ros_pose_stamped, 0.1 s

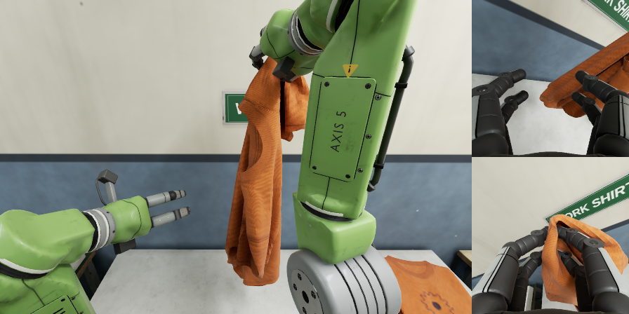R 581 -66 844, 95 17 -26, 1 -86 -50, 0, tips 19 -4 147, 18 11 147, -18 5 146, -18 -5 147. L 507 152 553, 83 -37 -42, -18 -88 43, 70, tips 18 43 147, 18 -43 146, -18 -42 146, -18 43 146. Base. Head 0 26. Camera 126 1 862, 90 0 -44, 0 -100 0
right_pose: {position: {x: 0.5807, y: -0.0659, z: 0.8442}, orientation: {x: -0.780, y: 0.149, z: -0.569, w: 0.214}}
right_gripper: {position: 0.0000}
right_thumb: {thumb_x: 0.0190, thumb_y: -0.0037, thumb_z: 0.1468}
right_index: {index_x: 0.0184, index_y: 0.0111, index_z: 0.1471}
right_middle: {middle_x: -0.0184, middle_y: 0.0053, middle_z: 0.1465}
right_ring: {ring_x: -0.0184, ring_y: -0.0050, ring_z: 0.1474}
left_pose: {position: {x: 0.5068, y: 0.1522, z: 0.5528}, orientation: {x: 0.842, y: 0.032, z: 0.483, w: 0.238}}
left_gripper: {position: 0.0699}
left_thumb: {thumb_x: 0.0182, thumb_y: 0.0430, thumb_z: 0.1465}
left_index: {index_x: 0.0184, index_y: -0.0428, index_z: 0.1464}
left_middle: {middle_x: -0.0184, middle_y: -0.0425, middle_z: 0.1465}
left_ring: {ring_x: -0.0184, ring_y: 0.0426, ring_z: 0.1464}
base: {forward: 0.0000, left: 0.0000, turn_left: 0.000}
head: {pan: -0.001, tilt: 0.451}

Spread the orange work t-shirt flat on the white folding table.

right_pose: {position: {x: 0.5794, y: -0.0649, z: 0.8454}, orientation: {x: -0.781, y: 0.137, z: -0.573, w: 0.207}}
right_thumb: {thumb_x: 0.0188, thumb_y: 0.0290, thumb_z: 0.1236}
right_index: {index_x: 0.0184, index_y: -0.0353, index_z: 0.1126}
right_middle: {middle_x: -0.0184, middle_y: -0.0375, middle_z: 0.1116}
right_ring: {ring_x: -0.0184, ring_y: 0.0400, ring_z: 0.1103}
left_pose: {position: {x: 0.4959, y: 0.1538, z: 0.5409}, orientation: {x: 0.847, y: 0.000, z: 0.482, w: 0.226}}
left_gripper: {position: 0.0704}
left_thumb: {thumb_x: 0.0182, thumb_y: 0.0433, thumb_z: 0.1465}
left_index: {index_x: 0.0184, index_y: -0.0432, index_z: 0.1464}
left_middle: {middle_x: -0.0184, middle_y: -0.0428, middle_z: 0.1465}
left_ring: {ring_x: -0.0184, ring_y: 0.0435, ring_z: 0.1464}
base: {forward: 0.0002, left: 0.0000, turn_left: 0.000}
head: {pan: -0.001, tilt: 0.452}
